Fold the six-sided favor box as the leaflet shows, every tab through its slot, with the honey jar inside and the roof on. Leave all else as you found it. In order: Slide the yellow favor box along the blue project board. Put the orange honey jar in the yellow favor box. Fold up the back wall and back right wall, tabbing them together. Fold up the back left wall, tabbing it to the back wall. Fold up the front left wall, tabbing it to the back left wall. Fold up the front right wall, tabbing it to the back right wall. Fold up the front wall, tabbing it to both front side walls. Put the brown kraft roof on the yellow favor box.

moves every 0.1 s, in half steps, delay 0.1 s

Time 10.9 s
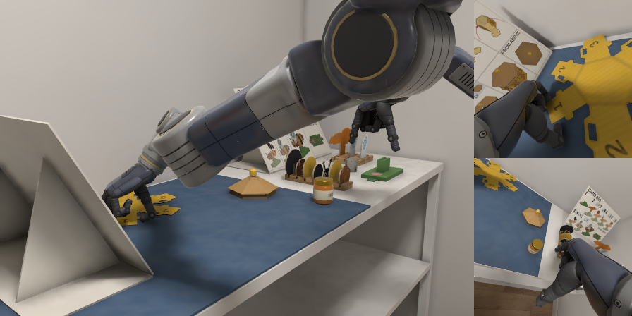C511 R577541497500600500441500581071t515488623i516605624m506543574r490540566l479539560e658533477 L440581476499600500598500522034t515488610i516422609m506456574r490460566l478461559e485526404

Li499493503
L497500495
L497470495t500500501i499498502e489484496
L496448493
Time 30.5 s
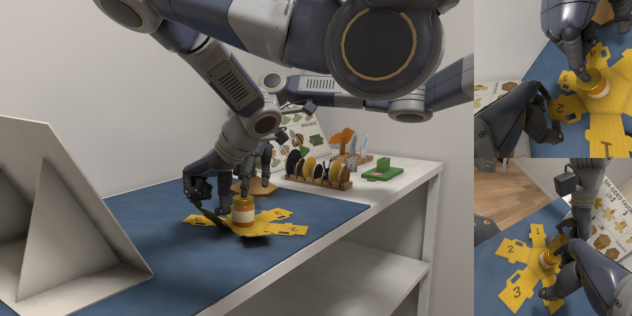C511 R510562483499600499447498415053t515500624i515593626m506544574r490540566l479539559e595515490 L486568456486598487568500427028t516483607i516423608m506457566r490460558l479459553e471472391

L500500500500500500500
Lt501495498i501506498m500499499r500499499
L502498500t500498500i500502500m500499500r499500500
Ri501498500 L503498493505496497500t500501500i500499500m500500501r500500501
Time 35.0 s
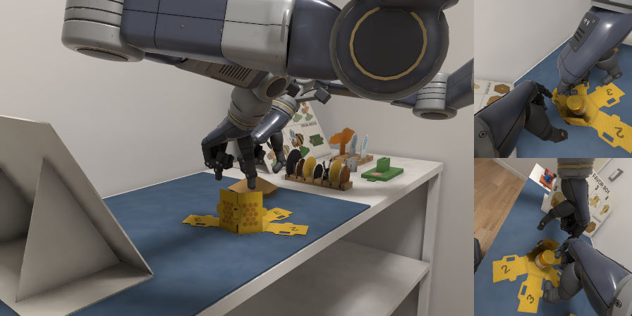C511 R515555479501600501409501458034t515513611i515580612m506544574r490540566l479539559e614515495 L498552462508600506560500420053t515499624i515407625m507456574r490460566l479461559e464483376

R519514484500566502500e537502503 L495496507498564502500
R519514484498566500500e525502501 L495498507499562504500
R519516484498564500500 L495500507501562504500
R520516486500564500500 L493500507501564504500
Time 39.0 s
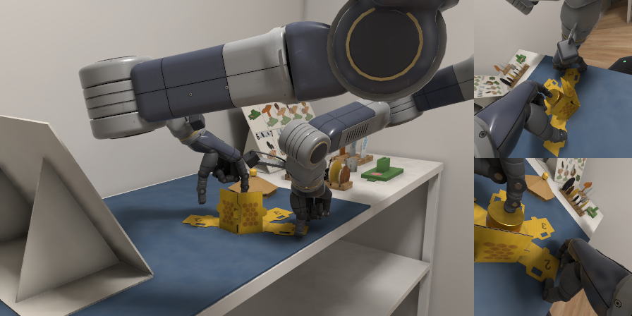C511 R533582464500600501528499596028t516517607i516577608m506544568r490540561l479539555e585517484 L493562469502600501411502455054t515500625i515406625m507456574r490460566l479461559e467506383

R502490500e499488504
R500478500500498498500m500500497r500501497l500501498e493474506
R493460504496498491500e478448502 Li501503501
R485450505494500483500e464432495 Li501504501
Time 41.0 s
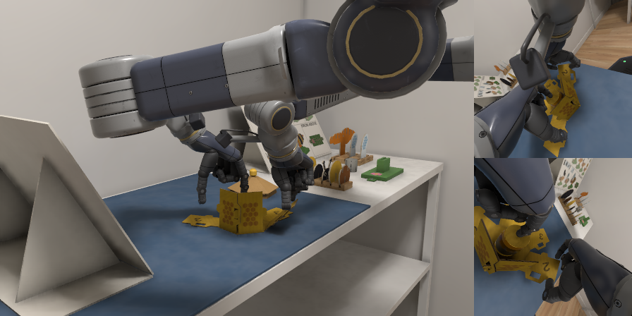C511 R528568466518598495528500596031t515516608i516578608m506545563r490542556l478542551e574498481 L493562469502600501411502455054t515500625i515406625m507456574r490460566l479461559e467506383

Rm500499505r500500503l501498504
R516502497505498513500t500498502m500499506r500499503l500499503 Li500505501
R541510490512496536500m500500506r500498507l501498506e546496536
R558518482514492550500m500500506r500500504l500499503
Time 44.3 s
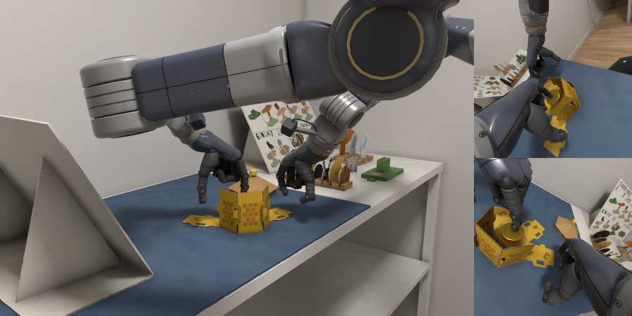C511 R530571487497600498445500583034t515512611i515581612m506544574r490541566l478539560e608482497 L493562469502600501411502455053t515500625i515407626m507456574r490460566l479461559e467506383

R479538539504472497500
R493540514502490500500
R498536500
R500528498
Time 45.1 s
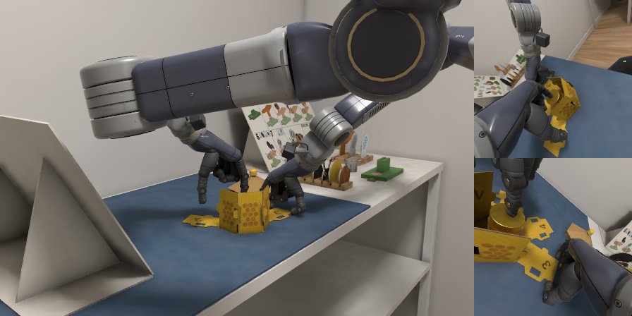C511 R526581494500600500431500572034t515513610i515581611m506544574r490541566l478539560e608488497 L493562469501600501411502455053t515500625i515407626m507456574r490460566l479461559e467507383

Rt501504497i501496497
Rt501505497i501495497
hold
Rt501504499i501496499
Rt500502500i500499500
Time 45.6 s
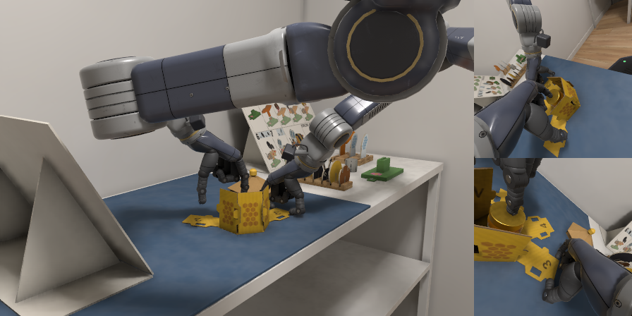C511 R526582494500600500430500572028t516517607i516577608m506544574r490541566l478539560e608488497 L493562469502600501411502455053t515500625i515407625m507456574r490460566l479461559e467507383

Rt501504499i501496499m500500499r500500499l501501498
R500500498t501507499i501494499m500500497r500500497
R500490498i501493498l501500497
R497478496502500500500i501492498m500500497r500500497l501500497e493478497
R492460491507500494500m500500497r500500497e476462491
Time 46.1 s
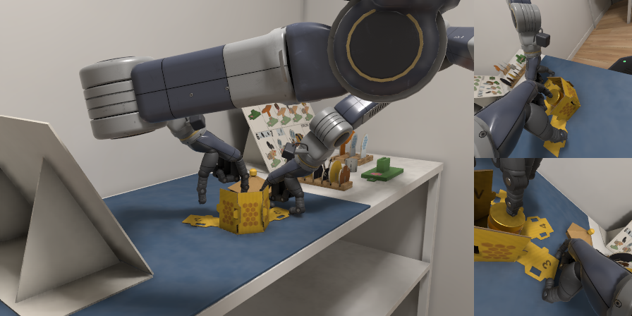C511 R526580494500600501430500572028t516517607i516577608m506544571r490541563l479539557e608486497 L493562469501600501411502455053t515500625i515407625m507456574r490460566l479461559e467506383

R487448484512500487500t501507498m500500497l500500498
R479448478517500482500m500500497r500500497l500500498
R477456476518500480500
R482474481512500487500m500500497r500501497l500501498
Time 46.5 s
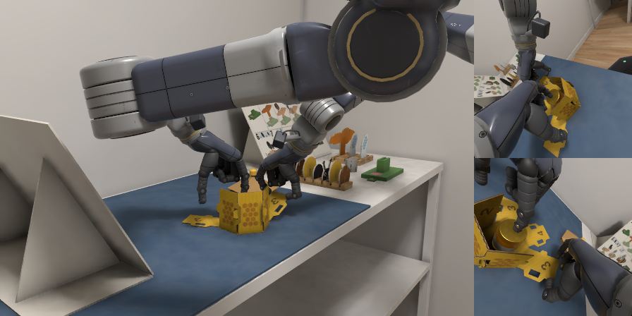C511 R523569491512599512430500572028t516517607i516577608m506544567r490540559l479539554e598478493 L493562469501600501411502455053t515500625i515407625m507456574r490460566l479461559e467506383

hold
Rm500500497r500501498l500501498 Li500503501
R502500500
Rt500505499i501494499r500501499
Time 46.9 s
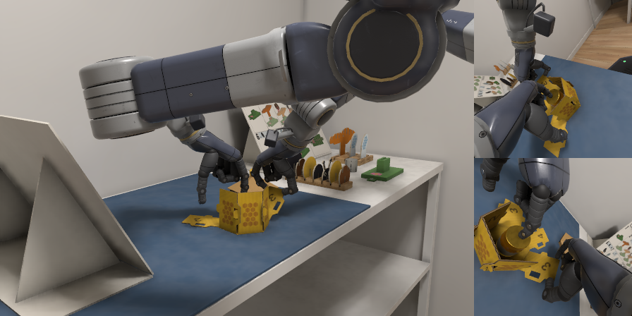C511 R522568490514598514430500572028t516517607i516577608m506544564r490542557l478541552e596477492 L493562469501600501411502455053t515500625i515407626m507456574r490460566l479461559e467506383

Rt500502500i500498500m500500501r499500500l500500501
R504500501496500503500t500499500i500501500r500500501
R525508521481500518500t500498500i500502501e566506523
R545518540466502533500t499496502i499504503e619522535
R551536539470502531500t499496503m500500503r500500502l501499502e612542528
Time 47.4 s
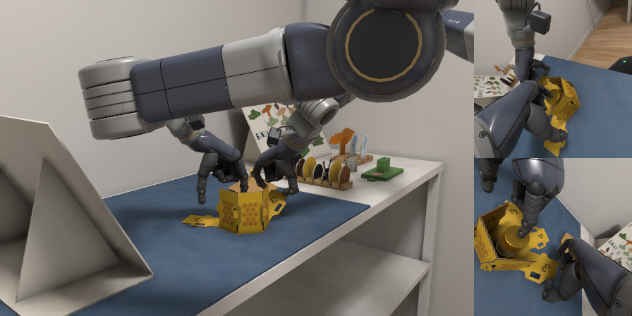C511 R525569493505600504430500572030t516516607i516578609m506544565r490542558l478541553e609479497 L493562469502600501411502455054t515500625i515406626m507456574r490460566l479461559e467506383

R541550520482500520500m500500506r500498503l501498503e573550516
R517546494490500512500m500500506r500497504l501498503e532548508
R495530475493500507500m500500506r500498503l501499503
R483496467r500500502l500500502 Li500501500
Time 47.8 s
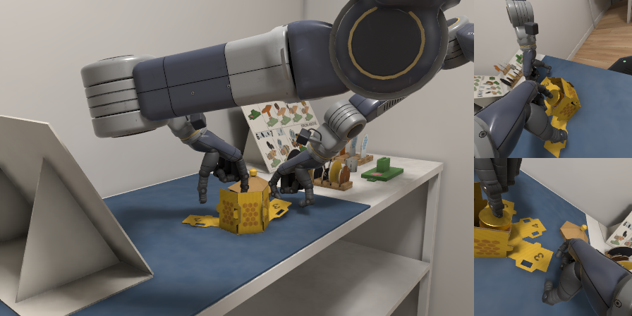C511 R531579495491599491431500572034t515513610i515581611m506544571r490539562l479538556e619489499 L493562469501600501411502455053t515500625i515408626m507456574r490460566l479461559e467506383

R479462466500500502500r500500502l500500502
R477446468r500500502e474466495
R477448466r500500502l500500502
R476456464i500499500
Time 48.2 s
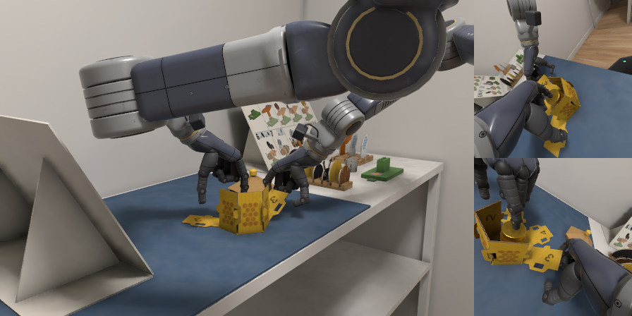C511 R526571488489599490431499572035t515513610i515582611m506544574r490539564l479538558e614483498 L493562469501600501411502455053t515500625i515407625m507456574r490460566l479461559e467506383

R477464460r500501501l500501501
R480474461i500498500r500501501
R483484467e472488493
R484492473e472494493
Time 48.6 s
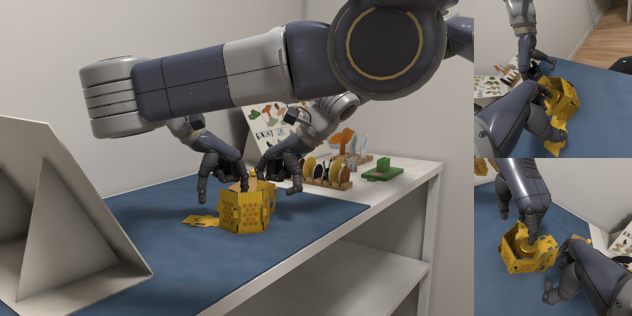C511 R521564480490599490431500572034t515513610i515581611m506544574r490540566l479539559e608481497 L493562469501600501411502455054t515500625i515407625m507456574r490460566l479461559e467506383

R487496478
R494498489
Li501503500
Ri500501500
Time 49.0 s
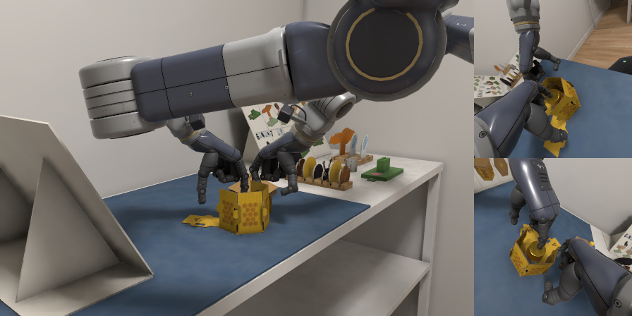C511 R518564477490599491431500572034t515513610i515581611m506544574r490540566l479539559e606481496 L493562469502600501411502455054t515500625i515407625m507456574r490460566l479461559e467506383

hold
R502494500t500498504i500505507 L499504496t500497500i500506498
R510468508507496493500t500493511i500511515 L499492496t501494496i500513486
R515442515512490487500t500489513i501509514 L498476498498498502500t500490489i500508492
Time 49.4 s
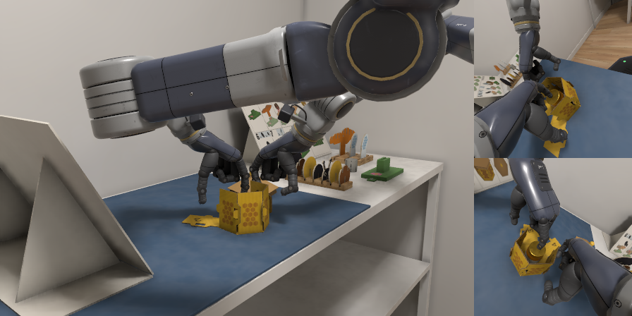C511 R519562477490599491431500572037t515512613i515584616m506544574r490540566l479539559e606478496 L493562469501600501411501455051t515498625i515410624m507456574r490460566l479461559e467506383

R508448511512470489500t499492509i501503507e521448492 L489460506500486502500t500491488i500503493
R496468499507446494500t501496504i500501501e524468495 L480462514500470502500t500497494i500501496
R491484496505434497500t502498501e524484499 L468496523498454500500t500498497i500501499
R489492496504432499500e521496502 L457532531500442500500t500496499i500505498m500500499r500500499l500499499
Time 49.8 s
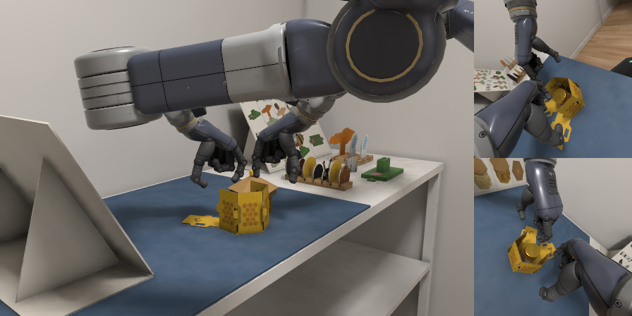C511 R519553478498600497413500549050t515502624i515592626m506544574r490540566l479539559e611470495 L490556471500600500419500442037t515489614i515419613m507456574r490460566l479461559e466503381

R489496496502436500500t499498500i500501499e518514507 L453550532500438500500t500498496i500500498m500501500r500500501l500499500
R489498496502438500500 L455550532500440500500t500498500i500502499r501500500
R491504496504436501500 L459554529502444502500t500497500i501504499m500500498r500500498l500500499e502510502
R491510494502436502500 L463558528502448502500t500501499i500499500m499500500r500500501l500501500e504508509
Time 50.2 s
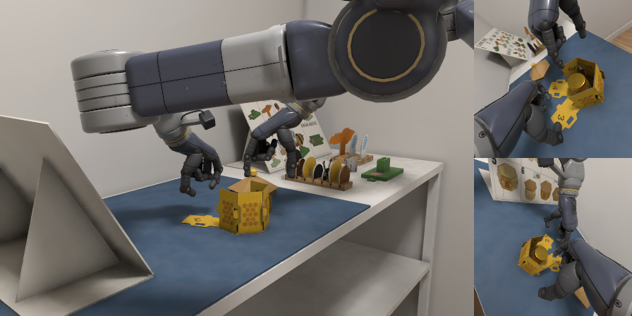C511 R517553478501600499400501503053t515500624i515593625m506544574r490540566l479539559e615477497 L479567478501600499452500412032t515486612i515420612m507457574r490460566l479460559e466505380

R495524495502452502500 L475556519500464502500i500498499m500500501r500500501e507514513
R497542496502472502500 L489550508500482502500e507520513
R500544498502488500500 L498542500
R502536498 L502532498
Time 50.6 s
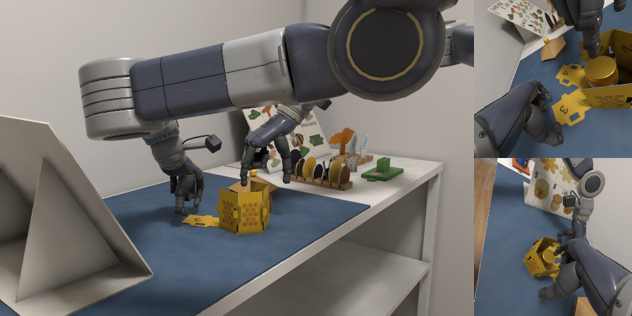C511 R515559477500600500404500473053t515500624i515593625m506544574r490540566l479539559e614489498 L475578482500600500473500404034t515487611i515419611m506457575r490460566l478461559e467509382

R502522498 L504518497
L504508497
hold
R502508500
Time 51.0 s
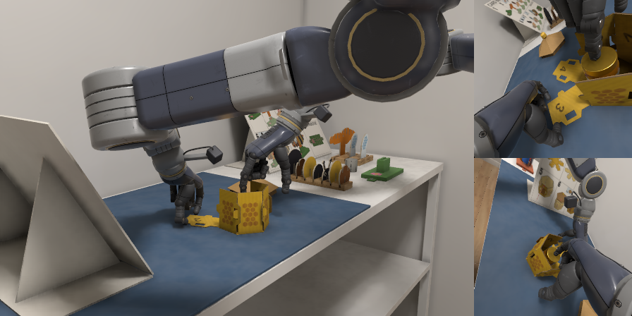C511 R515562477499600500404499473054t515500624i514594625m506544574r490540566l479539559e614491498 L475581481499600500473500404034t515487610i515419611m507457575r490460566l478461559e467510382

Ri501499501 Lt501499499i501502498
Lt501495497i501505497
Ri501498501 L502506500
Lt501495498i500504499
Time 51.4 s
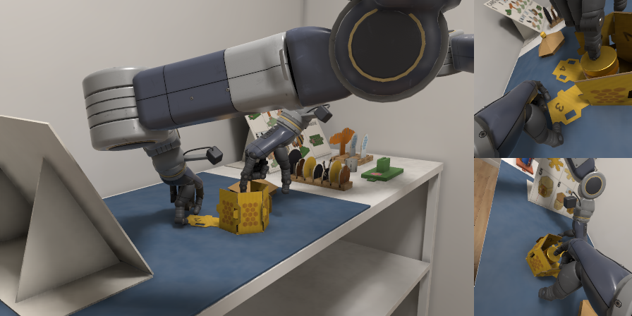C511 R515562477498600500404499473053t515500624i515594626m506544574r490540566l479539559e614491499 L475582481499600500473500404030t515485608i516422608m507457575r490460566l478461559e467510382

Lt500501500i500501500
Lt500498500i500502499m500500499r500500499
Lt501495500i501505499m500500497r500500497l501499498
L502492500t501493499i501506498l501499497
Ri501498500 L504482499m500500497r500500497
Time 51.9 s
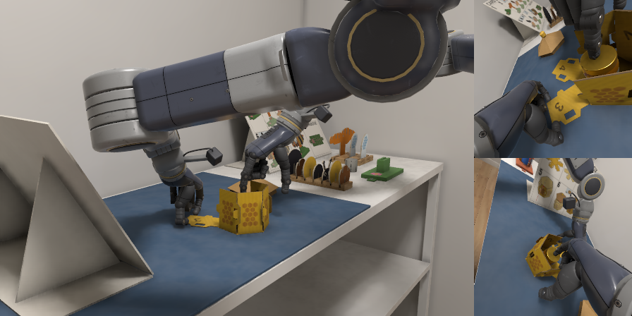C511 R515562477498600500404498473053t515500624i515594626m506544574r490540566l479539559e614491499 L475582481500600500473500404029t515484608i516424608m507457573r490460564l479461558e467510382

L510464498503500505500m500500497r500500497l501500498
L517450494505500515500m500500497r500500497l500500498e488448492
L527446492507500523500m500500497r500500497l500500498e488430492
L535452491507500525500m500500497r500500497l500500498e494428499
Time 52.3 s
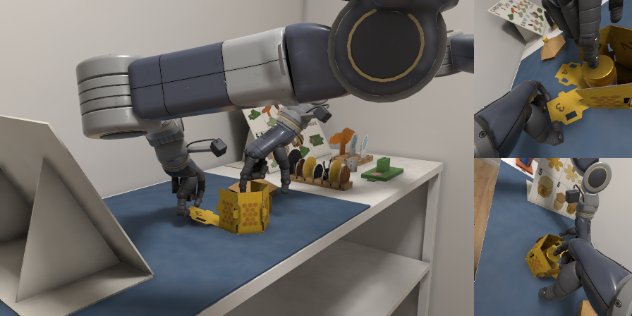C511 R515562477498600500404498473053t515500624i515593625m506544574r490540566l479539559e614491499 L476574481492600502473500404029t515484608i516424608m507457569r490460561l479460555e465500380

L527468492506500517500e497448505
L513488495m500500497r500499497l500499498
hold
Lm500500497l500499498
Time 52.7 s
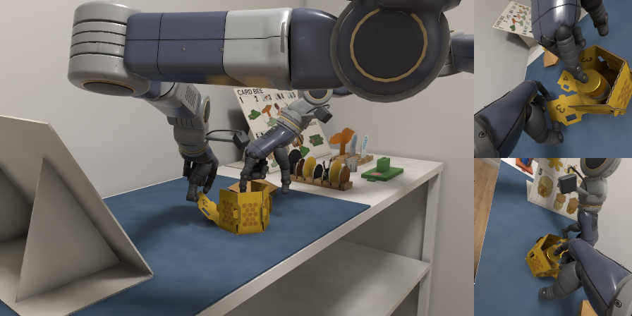C511 R515562477498600500404498473054t515500624i515594625m506544574r490540566l479539559e614492499 L480568480482598506473500404029t515484608i516424608m507457566r490459558l479460553e465493380

Ri500497500
Lm500499498r499499499l500499499
Lt501496499i501504499m500499500
Lt500499500i500501500m500500501r500500501l500500501
Ri500497501 Lt500501501i500499500r501501501l500501501
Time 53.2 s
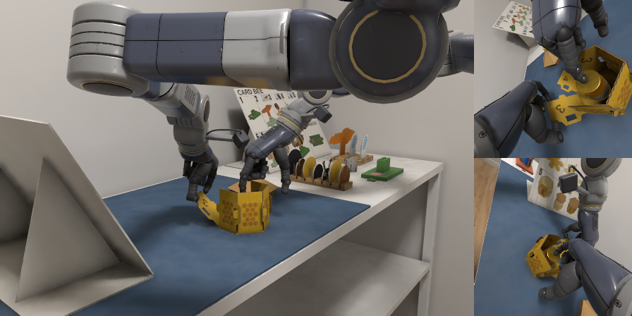C511 R515562477498600500404499473053t515500624i515594625m506544574r490540566l479539559e614491498 L480568480482598506473500404029t515484608i517424608m507456564r490458557l478459551e465493380

Lt499502503i499497500
L502498500t499503505i499497501
Lt500502501i499496503m500501504r499500503l501501502
L490500502497500495500m500500506r499501504l501502503
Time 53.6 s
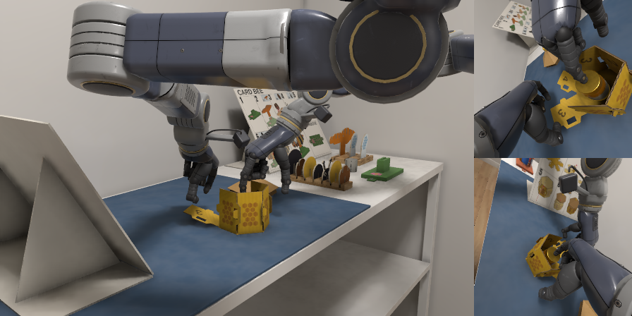C511 R515562477498600500404498473053t515500624i515594625m506544574r490540566l479539559e614491499 L480568480482598505473500404033t514486612i515420609m507457565r491459558l478460552e465493380

L463508510491498475500i500499502m500500506l501501505e504566501
Ri501496501 L444520514490500461500i500500501m500499506r500499504
L448542505494502469500r500499504l500500502
L467552497497502484500l500500502
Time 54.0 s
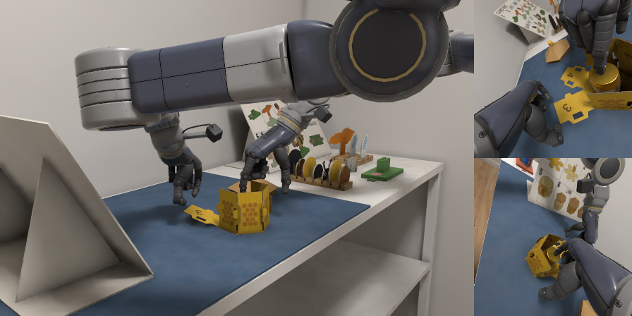C511 R514562477498600500404498473053t515500624i515593626m506544574r490540566l479539559e614491498 L471573482503600499473500404034t515487610i515419611m507456573r490459563l479461557e466508382

L493544487499500494500r500500502l500500502
L518524480500498498500t500501500m500500501r500500502
L532490479
L537460480500500500500e488468480
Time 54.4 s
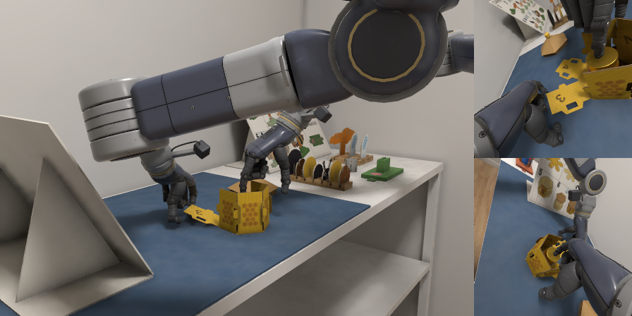C511 R515562477498600500404498473053t515500624i515593626m506544574r490540566l479539559e614491499 L474578478506600499473500404034t515487610i515419611m507456574r490459566l479461559e467512379

L537446482e487458486
L539448482e489462488
L541456479e491466486
L540464476
